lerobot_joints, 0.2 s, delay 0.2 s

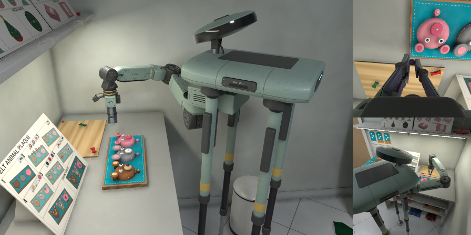R joints 43 105 -75 112 -71 98 30, 647 116 115, 1 0 -100, -67 74 -1, 12. Torso joints 601. Base. Camera -307 1060 752, 47 -77 -43, -85 -52 1
{"j1.pos": 43.0, "j2.pos": 104.7, "j3.pos": -75.0, "j4.pos": 111.8, "j5.pos": -71.4, "j6.pos": 97.8, "j7.pos": 29.6, "grip.pos": 10, "t1.pos": 601.1, "forward.pos": 0.0, "left.pos": 0.0, "turn_left.pos": 0.0}

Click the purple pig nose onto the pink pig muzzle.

{"j1.pos": 47.9, "j2.pos": 105.0, "j3.pos": -70.8, "j4.pos": 126.5, "j5.pos": -66.4, "j6.pos": 95.9, "j7.pos": 40.1, "grip.pos": 5, "t1.pos": 600.8, "forward.pos": 0.0, "left.pos": 0.1, "turn_left.pos": 0.0}
